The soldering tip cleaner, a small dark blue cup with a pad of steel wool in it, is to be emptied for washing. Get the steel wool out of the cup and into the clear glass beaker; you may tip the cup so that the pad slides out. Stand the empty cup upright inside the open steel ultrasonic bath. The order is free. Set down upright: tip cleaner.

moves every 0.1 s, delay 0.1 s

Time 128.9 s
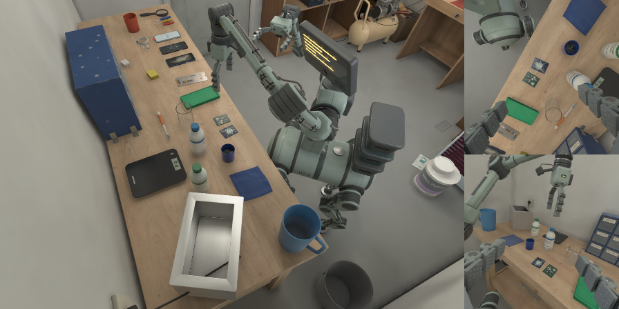C554 R538664507449517416415505552116e600723595 L493661451500600500465500406116e537625382

hold
L501508499498504500500e494506498
L501519497495511500495e486512496
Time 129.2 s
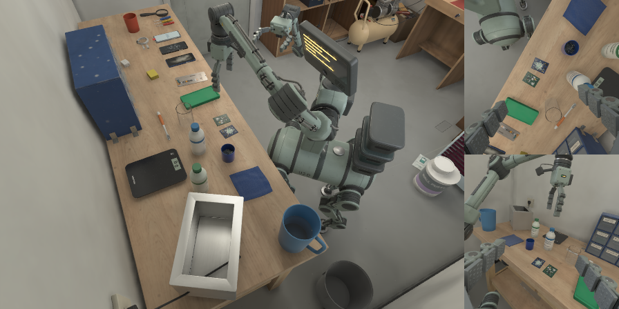C554 R538663507449517416415505552116e600723595 L493661451500600500464500407116e537625382

L501527495493516500500
L502528494492517499495
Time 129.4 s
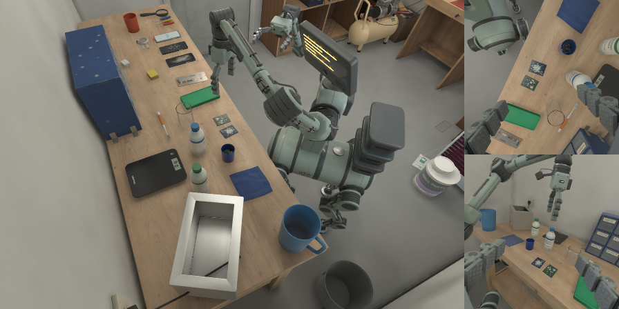C554 R537663507449517416415505552116e600723595 L493667450500600495455496411111e534628382

L502527494491517499500
L502526494491517499500
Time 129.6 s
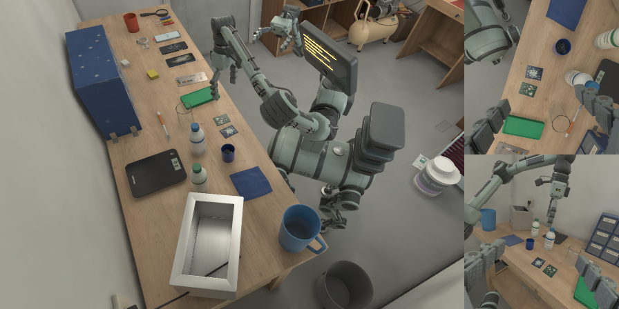C554 R538664507449517416415505552116e600723595 L494673448499599489443490418109e532630381

L502525494491517499500e495504503
L503524494491516499496e496502504
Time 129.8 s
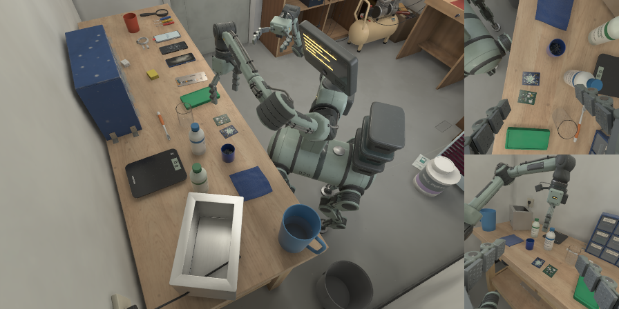C554 R537664507449517416415505552116e600723595 L494679447498598482433486427109e530632381

L503523494490516499500
L503522493490516498500
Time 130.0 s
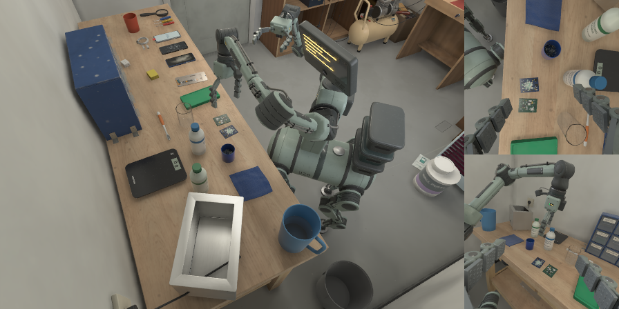C554 R538663507449518416415505552116e599723595 L495684446496597476424481437105e529632382

L503521493490516498500
L503520493490516498496
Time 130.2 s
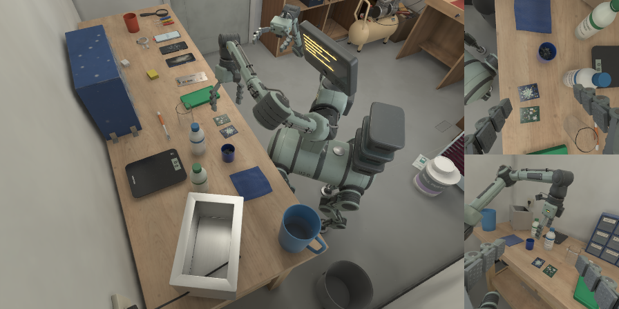C554 R538664507449518416415505552116e600723595 L495689444494595469417478449105e527633383

L504520493490516498500
L504519493490515497500e496501506
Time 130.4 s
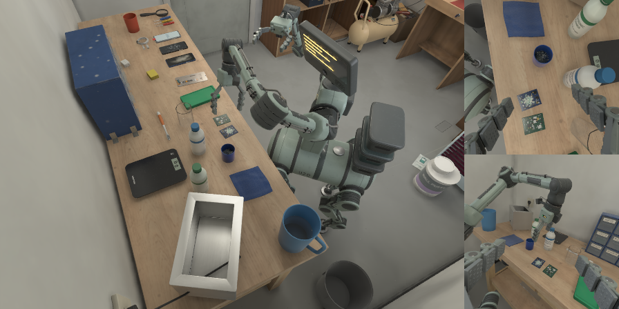C554 R538664507449517416415505552116e600723595 L496693443491592462411475462101e526634384

L504518492490515497500
L504518492490515497496
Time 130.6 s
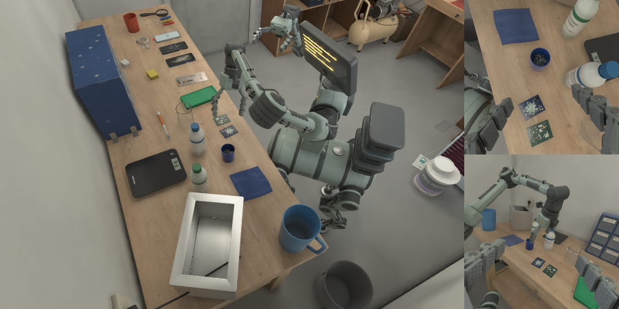C554 R538664507449518416415505552116e600723595 L497697441488589456407475474101e525634385

L504517491489515497500
L504515491489515497500
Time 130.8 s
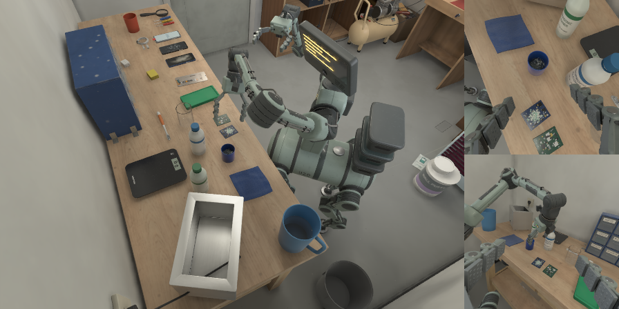C554 R538664507449518416415505552116e599723595 L498702439484586451404475487097e524635386

L504513491489515497500
L505511490489514496495
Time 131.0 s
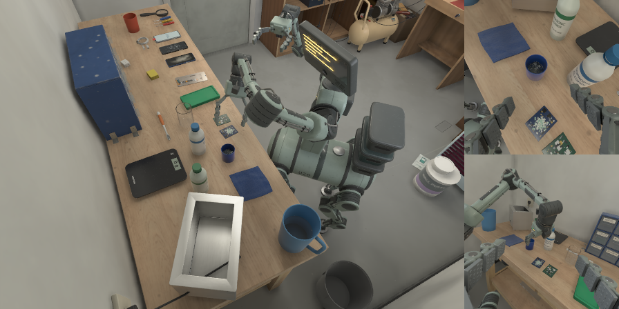C554 R538664507449517416415505552116e599723595 L499705437480582446403477501097e522636388

L506508490488514495500e498498507
L506506490488514495500e499497507
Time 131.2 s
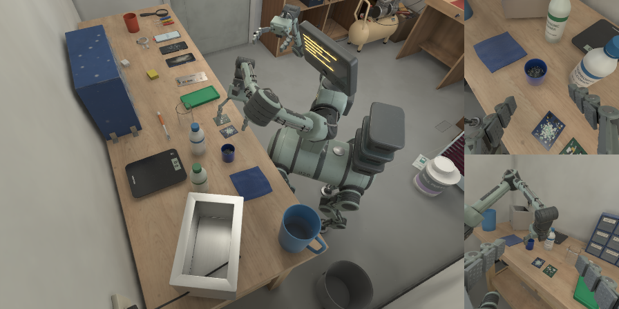C554 R538664507449518416415505552116e599723595 L500707435477577441403481514092e521636389

L505505490488514495500e499498506
L505505489488513494496e505491508
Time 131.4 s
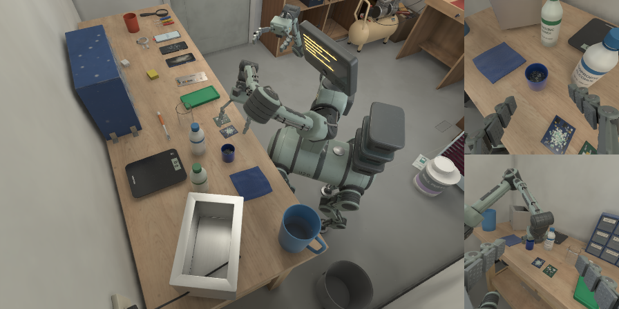C554 R538664507449517416415505552116e600723595 L501708432472573437404486526092e521635391

L503506486489512494500e507490505
L501508483491511495500e503497498
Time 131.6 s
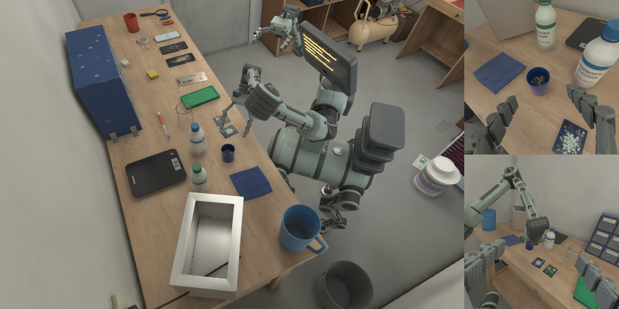C554 R537664507449517416415505552116e599723595 L502709430469568433407493536088e522634393

L499508487494508496500
L500504494
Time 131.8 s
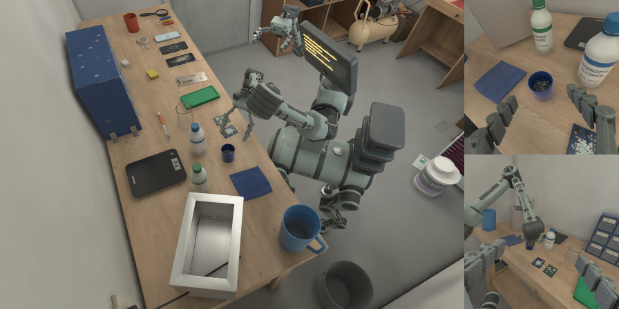C554 R538663507449517416415505552116e600723595 L502711426466565432410499544088e523633392

hold
hold
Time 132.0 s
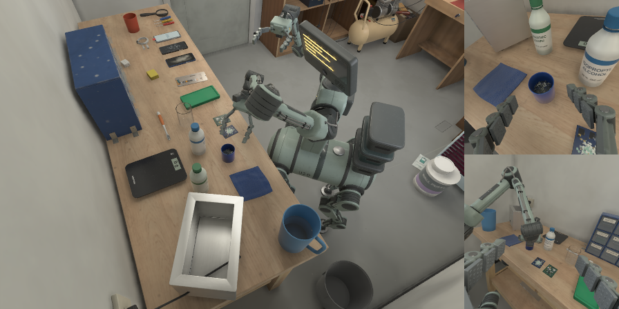C554 R538664507449517416415505552116e600723595 L502712425466564432411500545088e522634392

L499501499
L496507494
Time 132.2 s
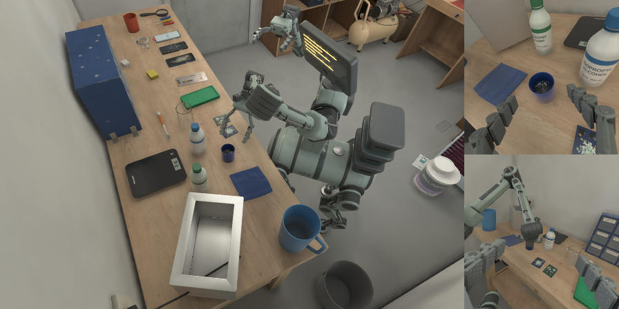C554 R538664507449517416415505552116e600723595 L502712425466564432411500545088e522634392

L494513488
L493516485
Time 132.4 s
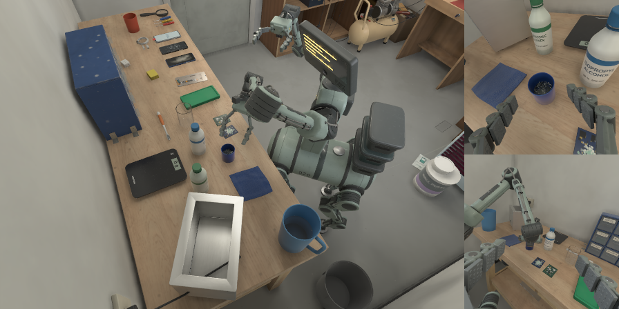C554 R538664507449517416415505552116e600723595 L501714423466564432411500545088e522634391

L493515485500500501493
L494513487
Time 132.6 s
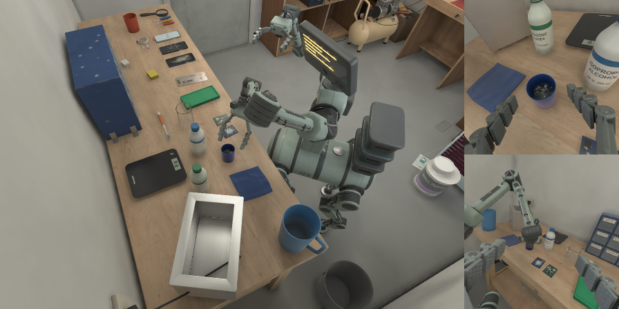C554 R538664507449517416415505552116e600723595 L499717420466564432411500545088e521637388

L495512489500500500486
L496509491
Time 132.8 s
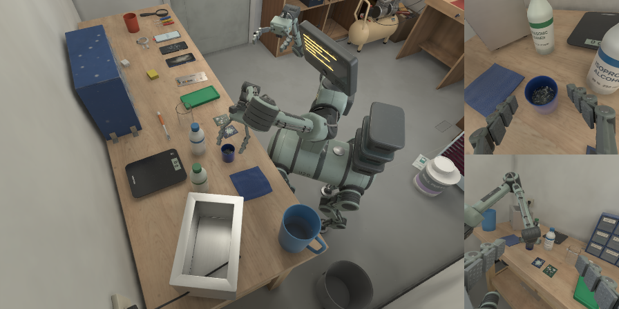C554 R538664507449517416415505552116e600723595 L498720417466564432411500545088e520639386

L497507493
L498504496
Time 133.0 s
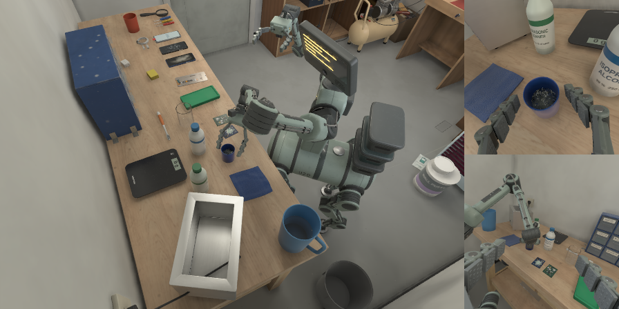C554 R538664507449517416415505552116e600723595 L497722415466564431411500545076e520640384

hold
hold
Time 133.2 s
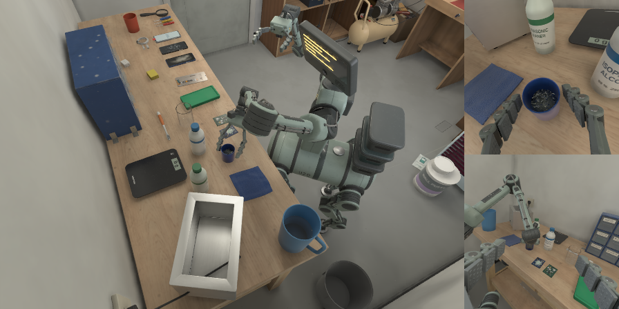C554 R538664507449517416415505552116e600723595 L497723415466564432411500545074e520641383

L500500500500500500473
hold
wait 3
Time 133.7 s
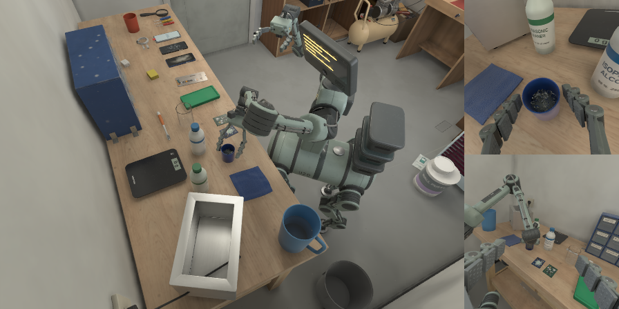C554 R538664507449517416415505552116e600723595 L497723415466564432411500545074e520641383

hold
hold
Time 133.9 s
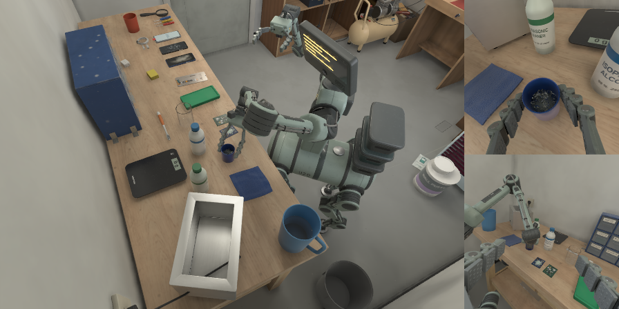C554 R538664507449517416415505552116e600723595 L497723415466564432411500545055e520641383

hold
hold
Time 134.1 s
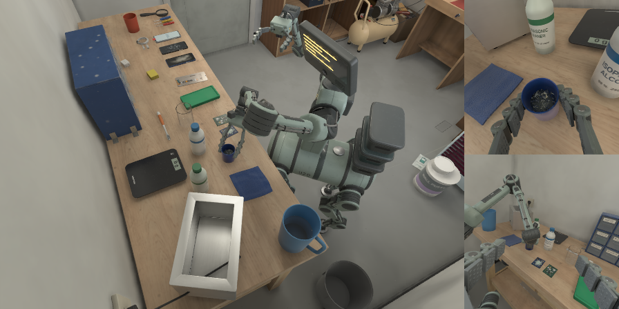C554 R538664507449517416415505552116e600723595 L497723415466564432411500545054e520641383

hold
L500500500500500500490
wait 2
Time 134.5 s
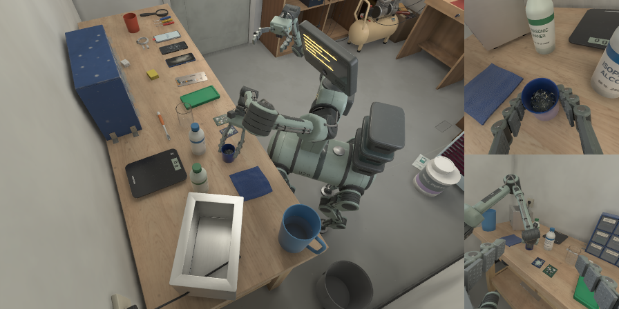C554 R538664507449517416415505552116e600723595 L497723415466564432411500545054e520641383

hold
hold
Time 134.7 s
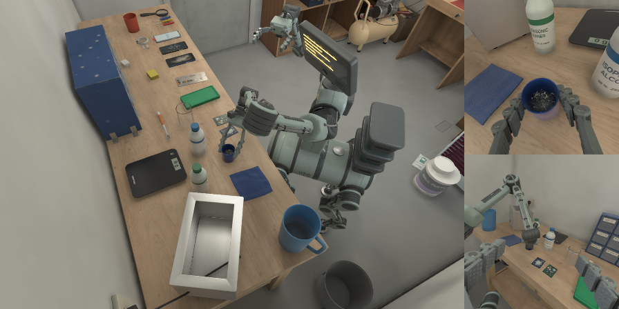C554 R538664507449517416415505552116e600723595 L497723415466564432411500545054e520641383

hold
L500490502501500501500
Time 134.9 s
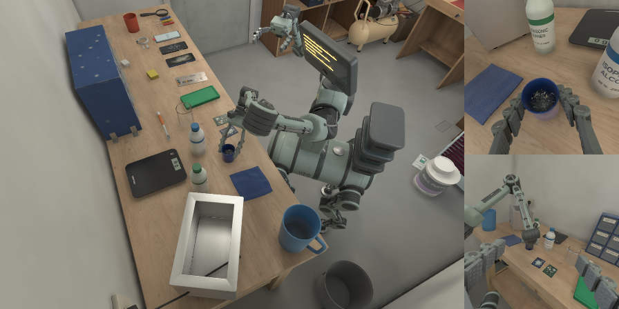C554 R538664507449517416415505552116e600723595 L497723415466564432411500545054e520641383

L500480505503500502500
L499473511506500503500e514488494
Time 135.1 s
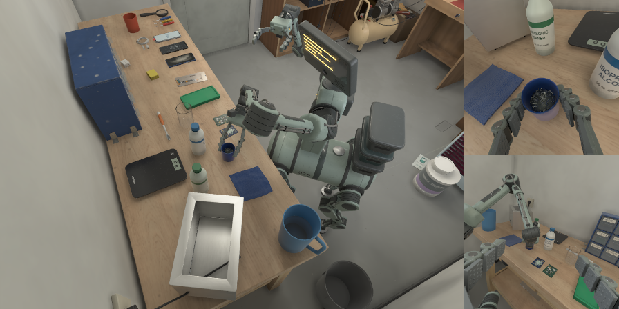C554 R537664507449518416415505552116e600723595 L497720415465565432411499545054e521641383

L498472518508500505500
L496472526511500507500
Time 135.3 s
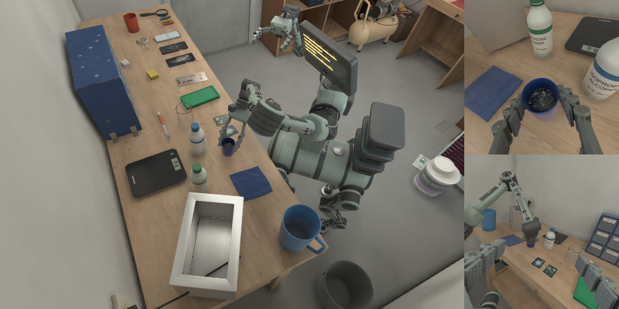C554 R538663507449517416415505552116e600723595 L496714418463567436411494545054e524638381

L494475531514501509500
L490479532515501510500
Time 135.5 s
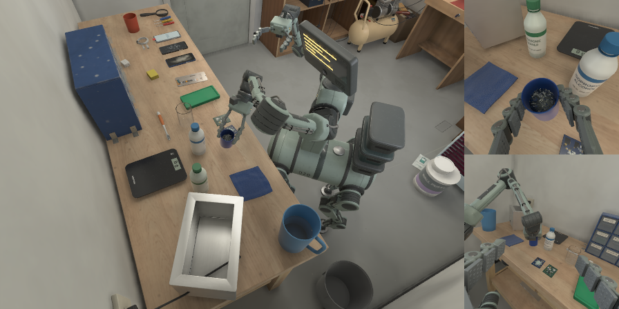C554 R538664507449517416415505552116e600723595 L495708425459571442411484544054e526636380

L487484532516500510500
L483489530516500510500
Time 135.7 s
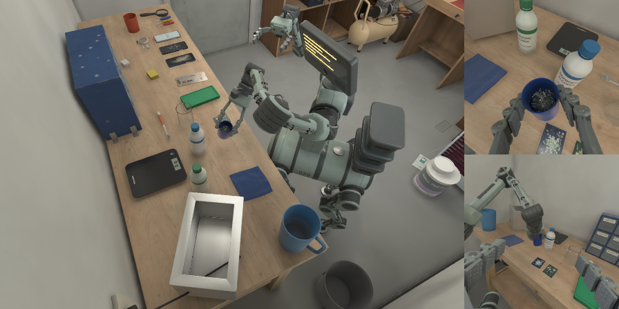C554 R538664507449517416415505552116e600723595 L493704432453574451413472542054e527634380

L480491527516500510500e502500499
L478491525516501510500e502501497
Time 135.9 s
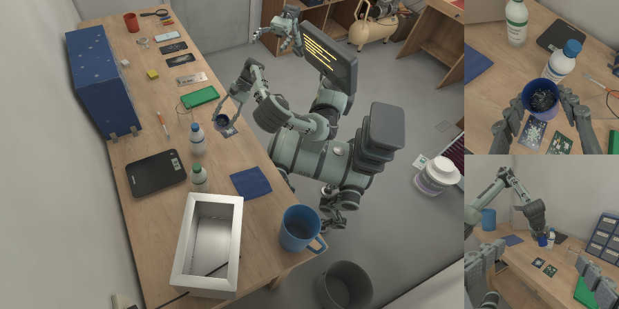C554 R538664507449517416415505552116e600723595 L489701438448575460416462537054e527634381

L476490524516501510500
L474491523516500510500
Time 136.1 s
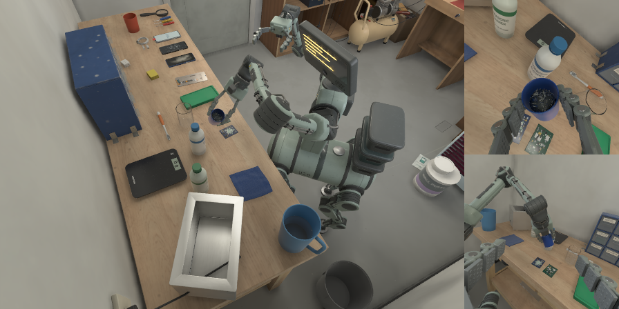C554 R538663507449517416415505552116e600723595 L484699444442576469419451532054e528634380

L472491522516500510500
L471491522516500510500
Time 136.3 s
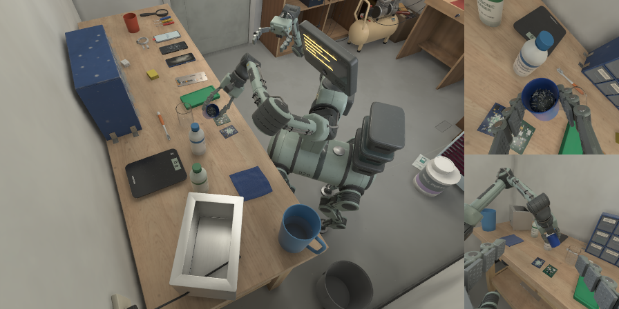C554 R538664507449517416415505552116e600723595 L478697449437574478423442525054e527635380

L471491521516500510500e496507496
L471492520516501511500e496507497
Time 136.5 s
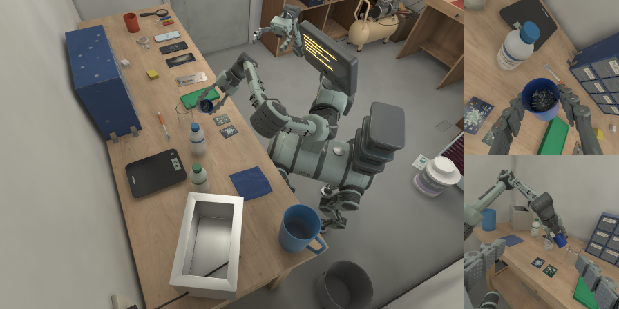C554 R538664507449518416415505552116e600723595 L472695454432572486427434518054e526637379

L470494520516501511500e494509497
L470497520516500510500e492511499
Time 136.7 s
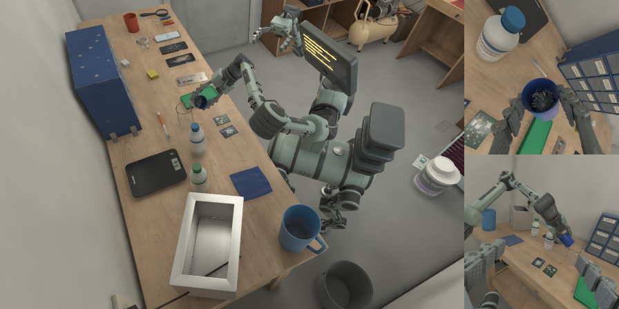C554 R538663507449517416415505552116e600723595 L466693458426567495433427510054e525638379

L469498520516500510500e490512501
L469500521516500511500e488513502
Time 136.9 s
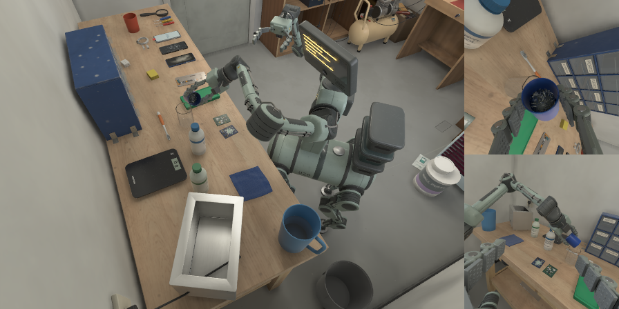C554 R538664507449518416415504552116e600723595 L459692463422562502438422500054e523640379

L470502520516500510500e487514504
L473504518514501509500e488514504
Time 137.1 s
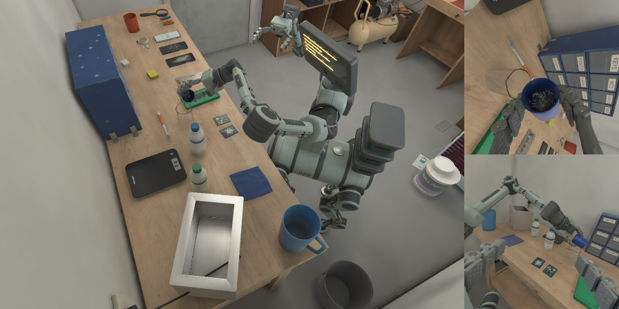C554 R538663507449518416415504552116e600723595 L452692467417555509444418490054e521643380

L477505515511501508500
L487504509507500505500
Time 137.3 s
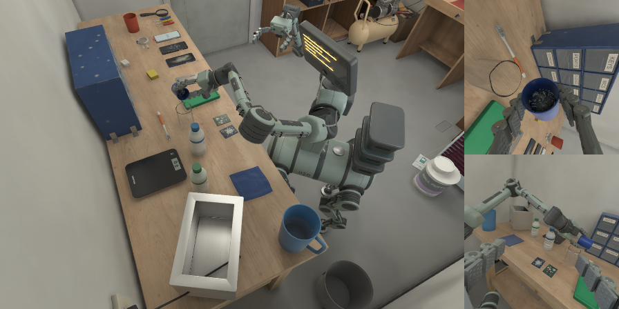C554 R538664507449518416415505552116e600723595 L447693471414549514449416482054e518646381

L496502503
hold
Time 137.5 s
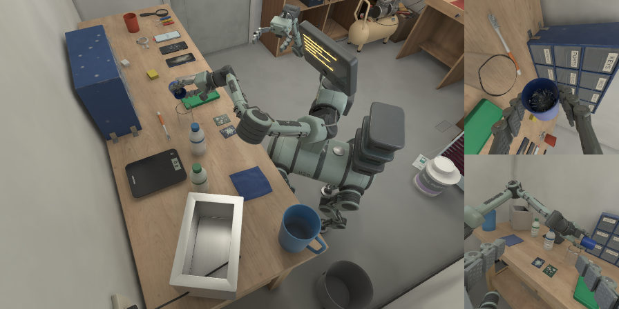C554 R537664507449518416415505552116e600723595 L444694473412546516452415478054e516648382

hold
hold
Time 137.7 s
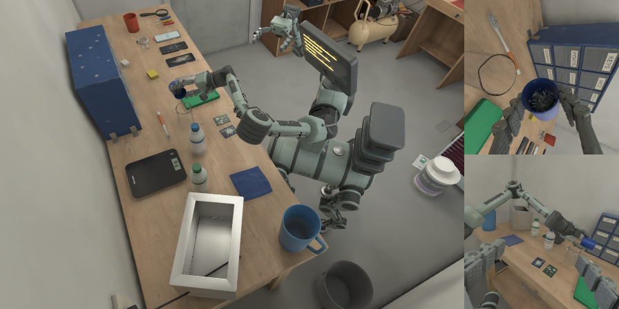C554 R538664507449518416415505552116e600723595 L444694473412545516452415478054e516648382

hold
L497502502506498503500
L494504504512495507500
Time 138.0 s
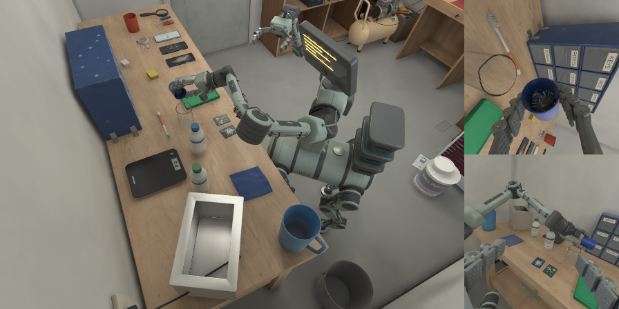C554 R538664507449517416415505552116e600723595 L444694473412545516452415479054e516648382

L494507503515494508500
L495507501515495508500
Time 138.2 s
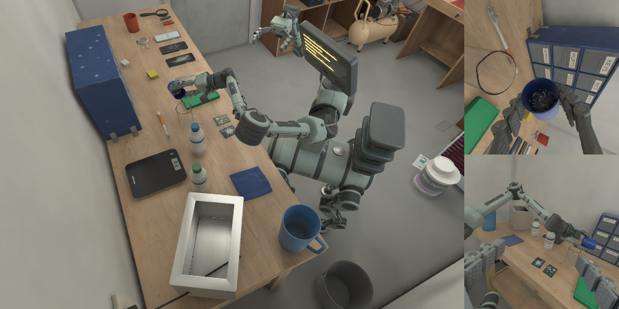C554 R538664507449517416415505552116e600723595 L443695473410540517457415469054e514650382

L497506499515496508500
L498507497515497508500
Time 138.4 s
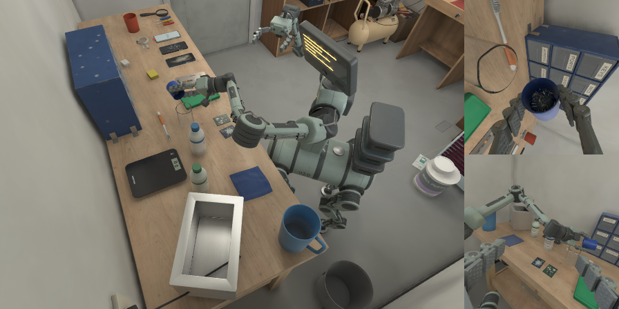C554 R538664507449517416415505552116e600723595 L442696474407532517463417458054e512654382

L500506495515497508500e495516496
L502505494515497508500
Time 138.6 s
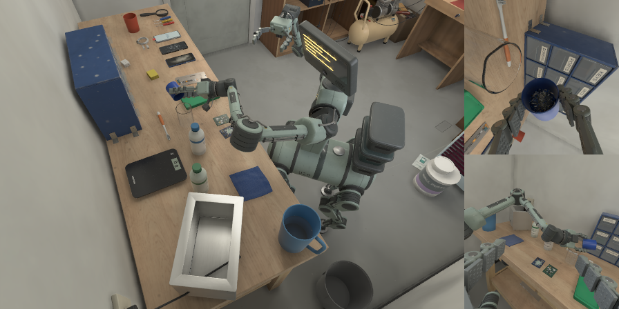C554 R538664507449517416415505552116e600723595 L442698473405525518470420448054e510659381

L504504494515498508500
L504504494515499508500
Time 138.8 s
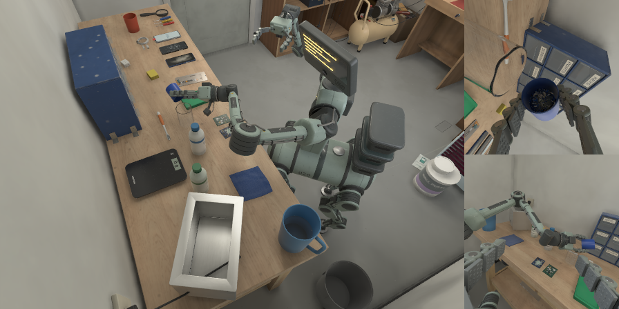C554 R538664507449518416415504552116e600723595 L442699472403517518476425438054e509662380

L504503494515499508500
L504502495515499509500
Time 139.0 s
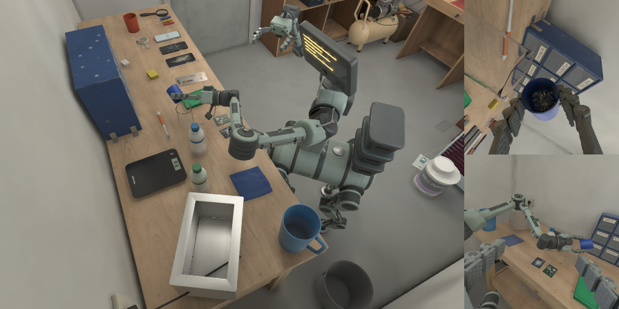C554 R538664507449518416415505552116e599723595 L443699470402509519480432429054e508666379

L503502496515500509500e496515499
L502502496515501509500
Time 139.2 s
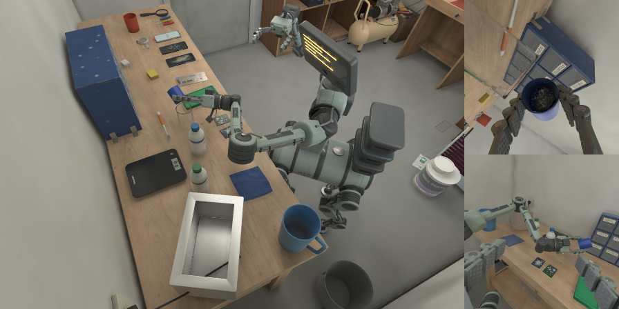C554 R538663507449517416415505552116e599723595 L444700469402500519485440422054e507671378

L502500497515501508500
L502499497515502508500
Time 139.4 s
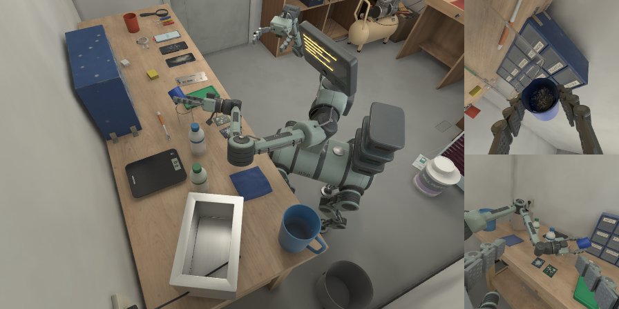C554 R538664507449517416415505552116e599723595 L444700469402491519488448415054e507674378

L500497499515502509500
L499494499514503510500e496511505
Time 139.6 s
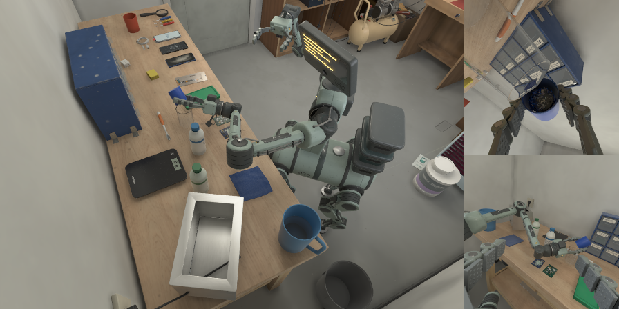C554 R538664507449517416415505552116e599723595 L445700468403483519490458410054e506678378

L500489499514503510500
L502487498513504509500
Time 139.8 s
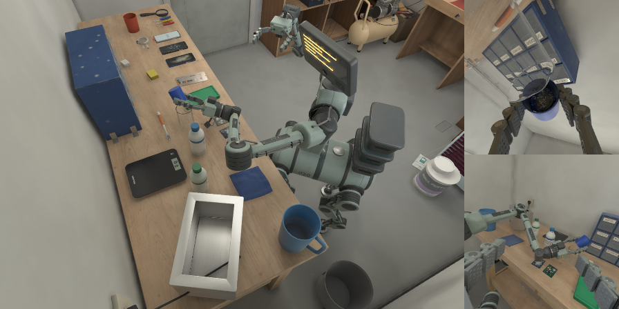C554 R537664507449518416415505552116e600723595 L444699468405474518491467406054e505680379

L501492499508502505500
L500497499
